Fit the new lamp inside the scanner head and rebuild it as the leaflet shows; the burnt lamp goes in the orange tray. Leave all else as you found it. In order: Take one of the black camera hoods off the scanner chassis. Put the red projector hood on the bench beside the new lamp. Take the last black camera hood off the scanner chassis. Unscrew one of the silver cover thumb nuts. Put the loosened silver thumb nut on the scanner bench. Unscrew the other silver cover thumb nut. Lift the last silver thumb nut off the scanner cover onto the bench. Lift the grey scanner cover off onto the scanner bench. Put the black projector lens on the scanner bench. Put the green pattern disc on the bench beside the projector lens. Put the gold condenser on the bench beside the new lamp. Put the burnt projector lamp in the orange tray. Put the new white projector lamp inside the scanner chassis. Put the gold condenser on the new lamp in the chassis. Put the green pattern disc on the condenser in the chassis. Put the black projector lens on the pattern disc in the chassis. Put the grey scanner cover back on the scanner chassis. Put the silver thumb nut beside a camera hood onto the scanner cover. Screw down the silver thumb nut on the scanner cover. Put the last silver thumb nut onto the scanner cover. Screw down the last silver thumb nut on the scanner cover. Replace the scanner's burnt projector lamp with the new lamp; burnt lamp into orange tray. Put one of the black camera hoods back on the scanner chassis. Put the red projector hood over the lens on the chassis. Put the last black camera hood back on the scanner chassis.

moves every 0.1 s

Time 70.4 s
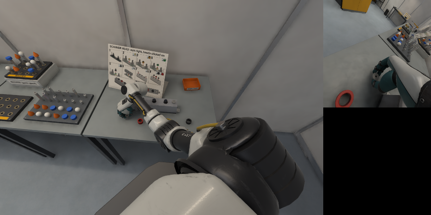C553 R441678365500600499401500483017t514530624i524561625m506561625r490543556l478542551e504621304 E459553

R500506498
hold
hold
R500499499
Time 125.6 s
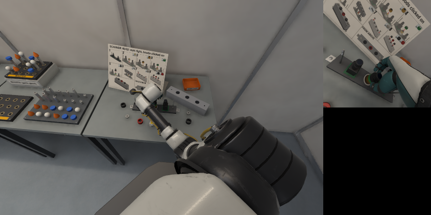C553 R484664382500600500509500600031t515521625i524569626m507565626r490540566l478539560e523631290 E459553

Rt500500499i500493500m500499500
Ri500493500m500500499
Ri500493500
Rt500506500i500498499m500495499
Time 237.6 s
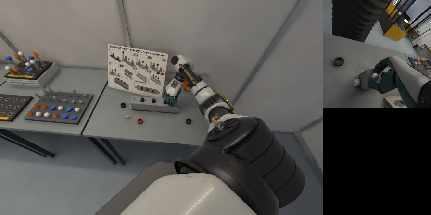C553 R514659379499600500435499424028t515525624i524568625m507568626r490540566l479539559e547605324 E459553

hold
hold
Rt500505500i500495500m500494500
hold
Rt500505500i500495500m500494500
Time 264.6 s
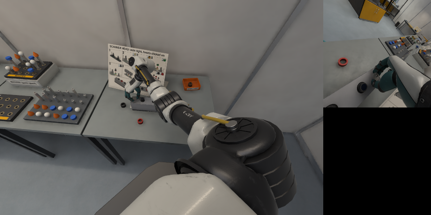C553 R454659385500600500409500458017t515530624i524562625m506563625r490540564l479539558e503602325 E459553

R500498499500508500500r500500497l501500497
R500498498500523500500m500492497r500500497l501501498
R500498498501534500500l501501498
R500498498501541500500r500500497l500500498
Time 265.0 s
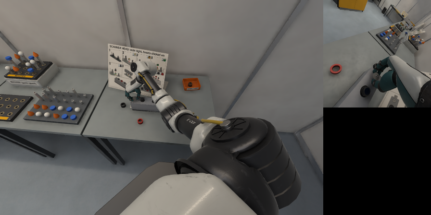C553 R454659385501600500400501493017t515531624i525562625m507563625r490540561l479540555e510611319 E459553

R499498498501547500500l500500498
R499498498500551500500r500501497l500500498
R499498498500552501500
R499498499501553500500r500501498l500501498
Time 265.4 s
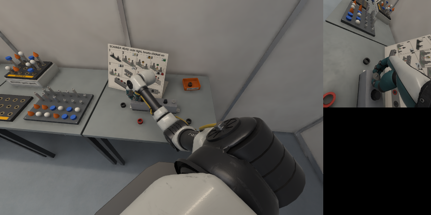C553 R454659385500600499421500561017t515531624i525562625m507563625r490541558l479540552e513623305 E459553

R499498499501553500500
R499498499501553499500
R499498499501552499500r500501499l500501499
R499498499501553499500
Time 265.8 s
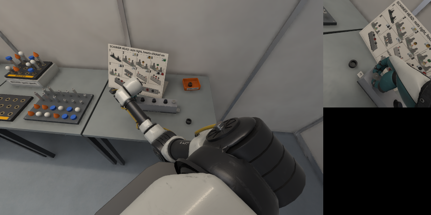C553 R454659385499600500485500599017t515531624i525562625m507563625r490542556l478542551e502625295 E459553

R499498499500553499500
R499498499500553499500t503517495i498492498r499501499
R500498499500553499500
R500497499500549499500
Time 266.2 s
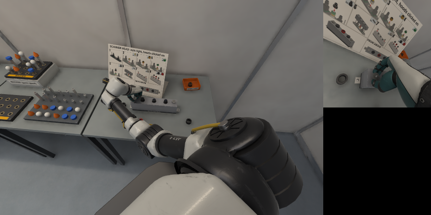C553 R454659385499600500558501582017t515531624i524562625m507563625r490542555l478542551e488617298 E459553

R500497499500545499500
R500497499500538499500
R500497499500523499500
hold
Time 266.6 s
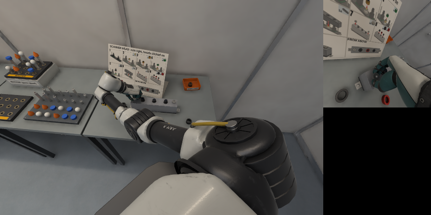C553 R454659385500600501587500549017t514530624i524562625m507563625r489543555l478542551e479605306 E459553

Rt505518494m499491496r500501500
hold
Rt503513496i499494498m499494497
R501497499499497500500t500504499i500498499m500499499r500499500
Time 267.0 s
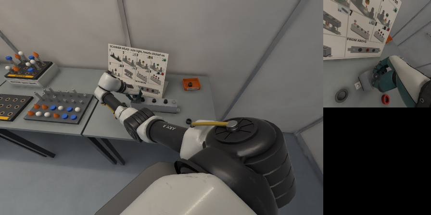C553 R454659385500600500587500550017t516530624i524562625m506562625r490543556l478542551e479604307 E459553

R501498499499491500500t499499500i500501500m501502500
R500498499500476500500t499497500i500503500m501504500
R500498498500462499500t499496500i500505500m501505501
R500499497500454499500m500504500
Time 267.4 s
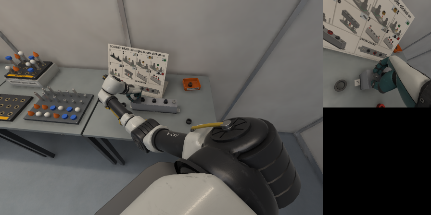C553 R454659385500600500560500580026t515526625i524566625m507567625r490542556l478542551e484613301 E459553

R500499498500451500500i500503500m500502500r500500501l500500501
R500499499500449500500r500499504l500498504
R500499499500449500500r500499503l501497504
R500499499500448500500r500499506l501499503
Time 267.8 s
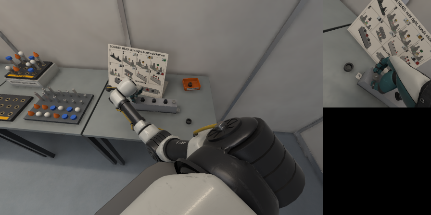C553 R454659385501600500491500600028t515525625i524568625m507568625r490541559l478539554e497623294 E459553

R500498499500448501500
R500498498500448501500r500500503l500500502
R500499498499448500500r500500502
R500499498499448500500r500500502l500500502
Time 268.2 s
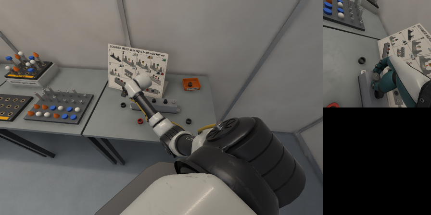C553 R454659385501600501426500567028t514525625i524568625m507568625r490541564l478540556e509625300 E459553

R499498499499448501500t501501500r500500502
R500498499499448501500r500500502l501500502
R500498499498449500500
R500497499498453500500
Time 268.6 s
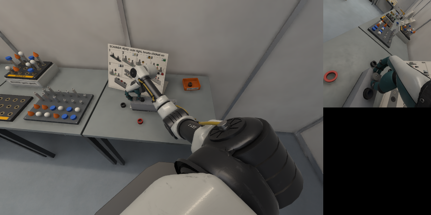C553 R453659385501600501400501499028t515526625i524568625m507568625r490541566l479540558e512616315 E459553

R500497498498459501500l500500501
R501498498499465501500
R501497498500478500500
R500497498500491500500
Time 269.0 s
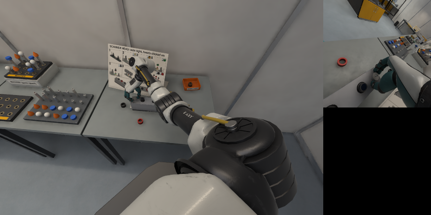C553 R454659385500600501409500459028t515526625i524568625m507568625r490541566l478540559e504603324 E459553

hold
hold
Rt500506500i499495500m500495500
hold
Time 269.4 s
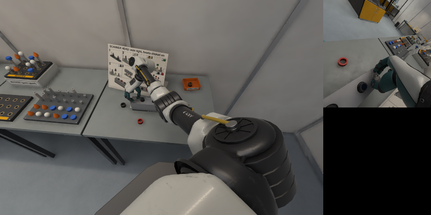C553 R454659385500600500409500458022t515528625i524565625m507566625r490541566l478540559e504602325 E459553

Rt500505500i500495500m499495500
Rt500500499i500499500m499495500
Rt500507498i500497499m500498499
R500498498t501514496i499494498m500496498r500500497l501500498
R500498498500502500500t501520494i499492497m500494496
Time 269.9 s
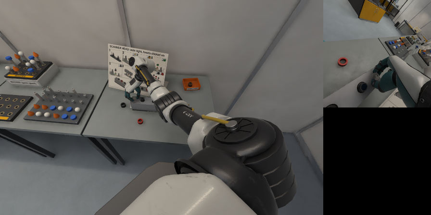C553 R454659385500600500409500459018t515530624i524563625m506563625r490541564l479540558e504602325 E459553

R500498498500515500500t502518495r500500497l501500497
R500498498500529500500m500493497r500500497
R500498498501538500500l500500498
R499498498501544500500i498492498r500500497l500500498
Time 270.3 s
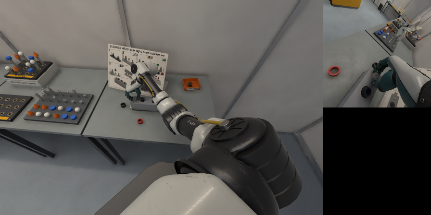C553 R454659385501600500400501500017t515531624i524563625m507563625r490540561l479540555e511613318 E459553

R499498498500550500500l500501498
R499498498500553500500r500501497l500501498
R499498499501552500500
R499498499501552500500r500501497l500501498
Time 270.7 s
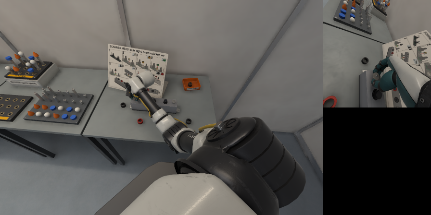C553 R454659385500600499427500569017t515531624i524563625m507563625r490541558l478541553e512624303 E459553

R499498499501553500500
R499498499501553499500
R499498499501552499500r500501499l500500499
R499498500501552499500
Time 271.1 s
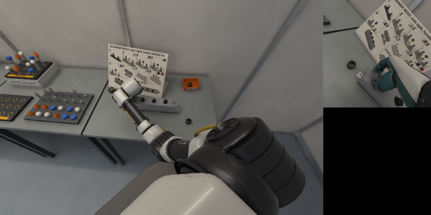C553 R454659385499600500495500600017t515531624i524563625m507563625r490542556l478541551e500625294 E459553

R499498500500553499500
R499498500500554499500
R500498500500552499500
R500497499500546498500
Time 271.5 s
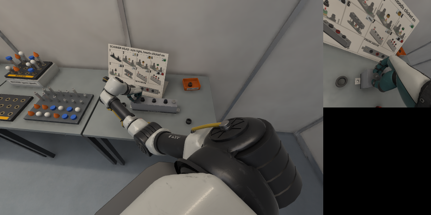C553 R454659385499600500564501576017t514531624i524563625m507563625r490542556l478541551e486616299 E459553

R500497499500543498500
R501497499500531499500
R501497499500515499500t504517494r499501500
hold
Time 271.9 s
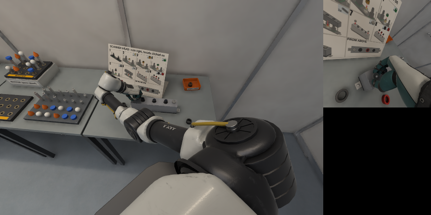C553 R454659385500600501587500549017t514531624i524562625m507563625r490543556l478541551e479604307 E459553

hold
Rt504517495i499493498
R501497499499497500500t501508498i499496499m500497499
R501497499499492500500t499500500i500501500m500501500
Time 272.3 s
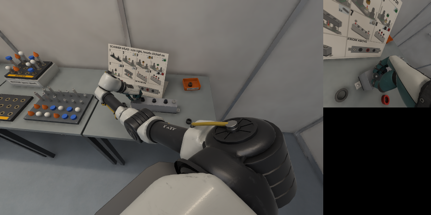C553 R454659385499600500586500552018t515530624i524563625m507563625r490543556l478541551e479605307 E459553

R500497499500478500500t499498500i500502500m500503500
R500498499500463499500t500496500i500504500m500505500
R501499497500454499500i500504500
R501499498500451500500m500501500
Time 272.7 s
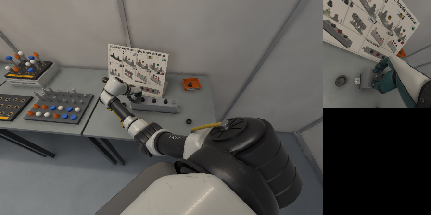C553 R454659385500600500547500588027t515526624i524567625m507568625r490543556l478541551e487616298 E459553

R500498498500449500500r500499502l500500501
R500498499500449500500i500501500m500500501r500500504l501497503
R499499499500449500500m500501500r500499504l501498505
R500499499500448500500l501499503
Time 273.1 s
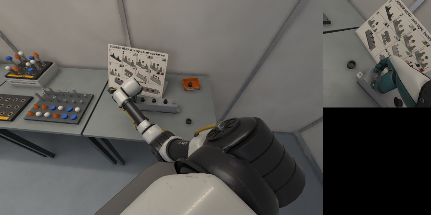C553 R454659385501600500475500597028t515525624i524568625m507568625r490542560l478539555e500625294 E459553

R500498499500448500500r501497504l500500502
R500498499499448500500r500498504l500501503
R499498499499448500500r500499505
R499498499499448501500r500500502l501500502
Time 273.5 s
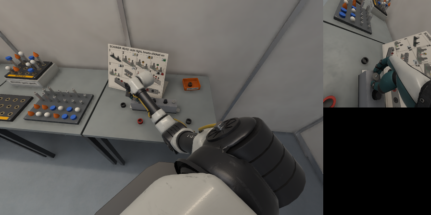C553 R454659385501600501415501553028t515525624i524568625m507568625r490540565l478540558e511624303 E459553

R500498498498448501500r500500501
R501498499498448500500l500500501
R500497499499452501500l500500501
R500497498499459501500
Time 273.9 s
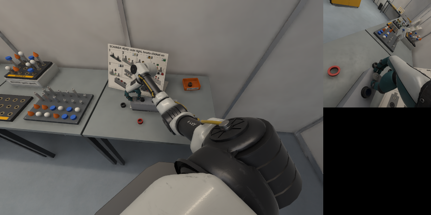C553 R454659385500600501401500485028t515525624i524568625m507568625r490540566l478540559e511613318 E459553

R500497498499464500500
R500497498499477500500
R500497498499490500500
hold
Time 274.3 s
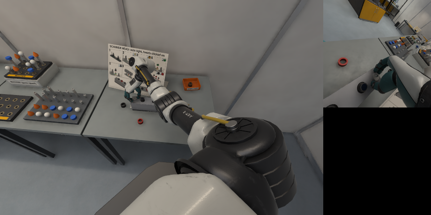C553 R454659385500600500409500458028t515525624i524568625m507568625r490540566l478539559e504602325 E459553

hold
Rt500505500i500496500m500496500
Ri500495500
Rt500505500i500495500m500496500
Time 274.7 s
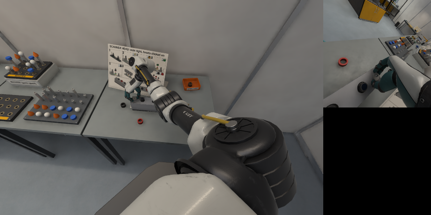C553 R454659385500600500409500458021t515529625i524564625m507565625r490540566l478539559e503602325 E459553

Rt500500499i500495500m500496500
Ri500501500m500498501
Rt501507498i499497499m499498499
Rt501515497i499495498m499496498r500501498l501500498
Rt502519495i499491498m499494497r500500497
R500497498500502500500i499491497m500493497r500500497l501500497
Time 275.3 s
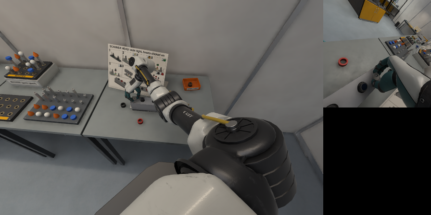C553 R454659385500600500409500459018t515531624i524563625m506564625r490540564l479540558e503602325 E459553

R499498498501514500500r500500497
R499498499501527500500r500500497l500500498
R500497498501536500500r500500497l500500498
R500498498500544500500
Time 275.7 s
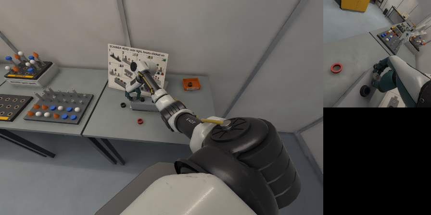C553 R454659385501600500400501490018t515530624i524563625m506563625r490540560l479540555e510612318 E459553

R499498499500550500500r500501497l500501498
R499498499501552501500
R499498499501553500500r500501498l500501498
R499498499501553500500
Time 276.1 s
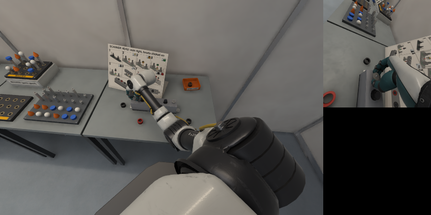C553 R454659385500600499420500560018t515531624i524562625m506564625r490541558l478541553e512623304 E459553

R499498499501553500500r500501499l500501498
R499498499501553500500
R500498499501552499500
R500498499500553499500r499501499
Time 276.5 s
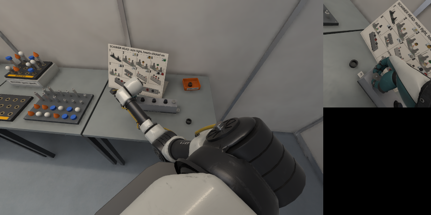C553 R454659385499600500484500599017t515531624i524562625m506564625r490542557l478542551e500625294 E459553

R500498500500553499500
R500498499500553499500
R501497499501551499500
R501497499501547499500
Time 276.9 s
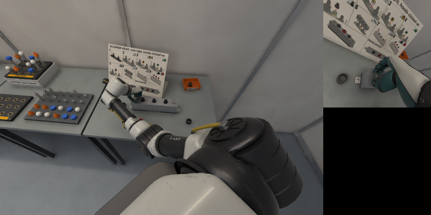C553 R454659385499600500556500583017t515531624i524562625m506564625r490542556l478542551e487616299 E459553

R501497499500543499500
R501497499500533500500
R501497499500516500500
hold
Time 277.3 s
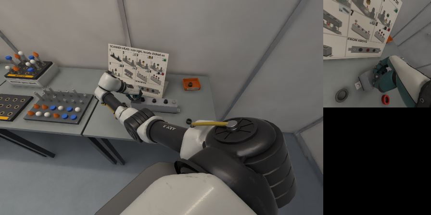C553 R454659385500600500587500550017t514530624i524562625m506564625r490542556l478542551e479604307 E459553

hold
R501497498500500500500
hold
hold
R501497499500497500500t501509498i499496499m500496499
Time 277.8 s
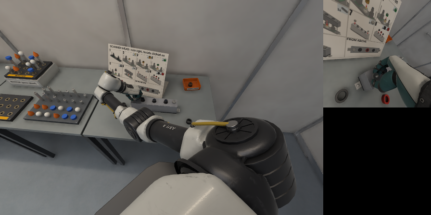C553 R454659385500600500587500549017t515530624i524562625m506563625r490542556l478542551e479604307 E459553

R501497498500491500500t499500500i500499500m500501500
R501498498500477500500t500498500i500502500m500502500
R500498498500463500500t500497500i500504500m500504500
R500499498500454500500
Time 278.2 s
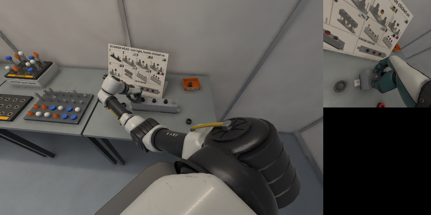C553 R454659385500600500563500578024t514527624i524565625m506566625r490542556l478542551e484612301 E459553

R500499499500450500500
R500499499500448500500i500502500r500500503l500498504
R500498499500448500500t501499500r500499504l500499503
R499499498500448500500r500500505l501498505
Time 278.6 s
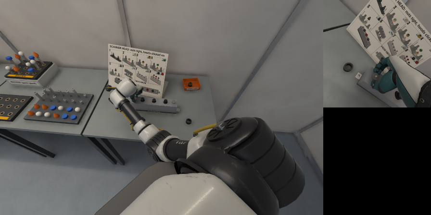C553 R454659385501600500492500600027t515526624i524568625m506568625r490542559l478540554e496623294 E459553

R499498499500449501500r500500504l501499503
R500498499500448501500m500501500r500500504
R500498499500448501500r500500502l500500502
R500499498499448501500r500500502
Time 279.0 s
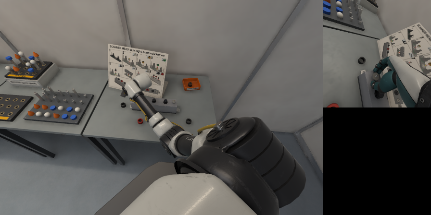C553 R454659385501600501427500568028t515526624i524568625m506568625r490542564l478539557e509625300 E459553

R499497498499449501500l500500502
R500497498499448501500
R500498499499448500500r500499501l501500502
R500497499499452501500
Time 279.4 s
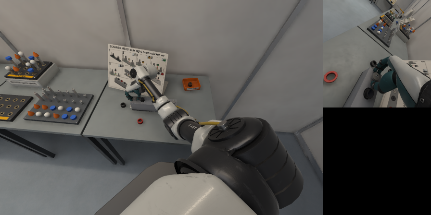C553 R454659385501600501400501501028t515525624i524568625m506569625r490541565l479539559e512616314 E459553

R499497498498458501500r500499501
R500497498499463500500
R500497498499477500500
hold
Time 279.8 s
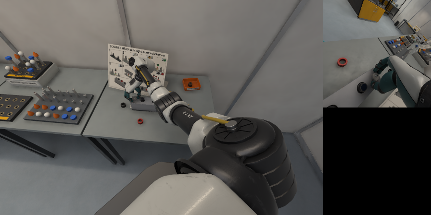C553 R454659385500600500409500459028t515525624i524568625m506569625r490540566l479539560e504603325 E459553

hold
hold
Rt500505500i500496500m500495500
hold
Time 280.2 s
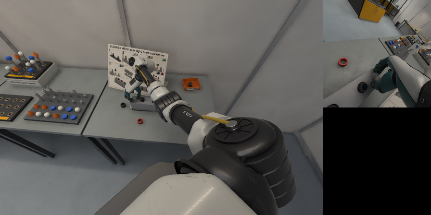C553 R454659385500600500409500459023t515528625i524566625m506566625r490540566l479539560e503602325 E459553

Rt500505500i500496500m500495500
Rt500502500i500496500m500495500
Rt500500499i499495500m500500499
R500498498t500505499i499499500m500498499
Rt501512497i499497499m500496498r500500498l500500498
Rt501515496i499496498m500494498r500500497
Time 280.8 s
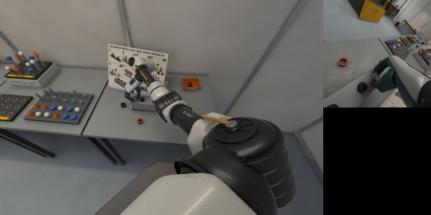C553 R454659385500600500409500459018t515530624i524563626m506563625r490540565l479539559e503602325 E459553

R500498498501501500500t501513496r500500497l501500497
R500498498501513500500i499495498r500500497
R499498498500528500500m499494498r500500497l501501497
R500498498500537500500r500500497
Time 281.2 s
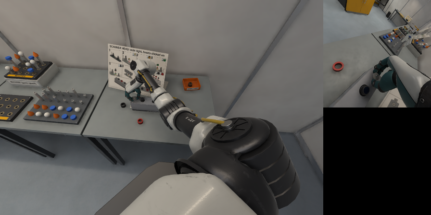C553 R454659385501600500401501484017t515530624i524563625m506563625r490540561l479540555e508609321 E459553

R500498499501544500500t501513497i499494499r500500497l500500498
R499498499501549500500t501514497m500493498r500501497l500500498
R499498499501551501500t501515496i499493498l500500498
R499498499501552501500t501516495i499492497m500492497r500501498l500501498
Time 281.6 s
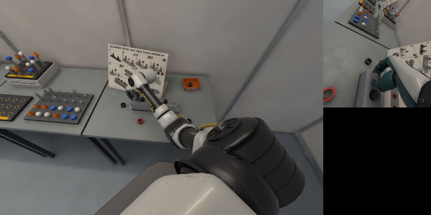C553 R454659385500600500415500552017t515531625i524562625m506563625r490541558l479540553e513622308 E459553

R499498499501553500500t502518494r500501498
R499498499500553499500l500501499
R499498499500553499500r500501499l500501499
R499498499501553499500
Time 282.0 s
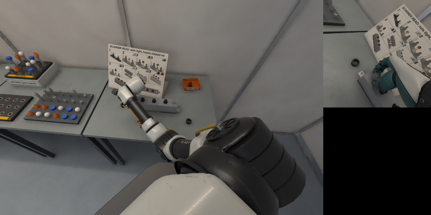C553 R454659385499600499475501597017t514531624i524562625m506563625r490542556l478541551e504625296 E459553

R500498499501553499500
R500498500501553499500
R500498500500553499500
R500498499500552499500
